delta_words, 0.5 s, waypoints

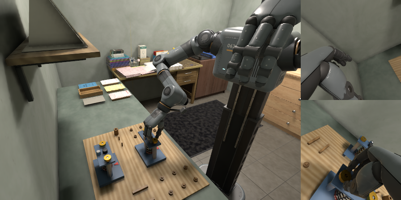R 25 524 589, 1 100 -2, -86 0 -52, 15, tips 17 32 123, 26 69 126, 6 56 122, -14 43 56. L 191 89 296, 0 100 0, 76 -1 65, 96, tips 17 13 122, 29 -106 123, 6 -107 125, -18 -107 121. Base. Camera 674, 1 48 88, 100 -1 0

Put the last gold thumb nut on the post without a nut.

R right 2 away 5 tipaway 1 cw 43 close 14t501514496i498481495m500499500r500500500 L up 1 tipaway 0 B500500499
